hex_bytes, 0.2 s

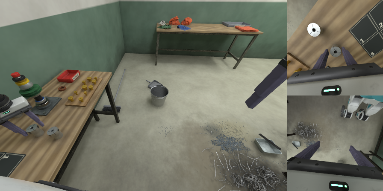R 361 214 179, 0 100 0, -98 0 21, 128. L -549 485 264, 0 100 0, -65 0 -76, 57. Base. Camera 540, 0 70 72, 100 0 0

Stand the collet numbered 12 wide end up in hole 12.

800800800800800800000800800800800800800BE0800800800
